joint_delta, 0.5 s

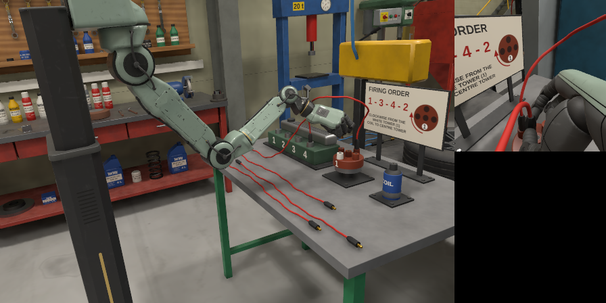R joints 0 31 91 -33 -77 82, 815 -101 179, 61 6 -79, 23 -97 10, 4, tips 20 39 129, 25 70 132, 8 54 76, -13 52 67. Torso joints 602. Base. Camera -150 -1023 575, 42 85 -32, 88 -47 -8

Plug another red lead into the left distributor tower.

R500511437520500550496t505522488i503479486m500500500r500500500 B500500500
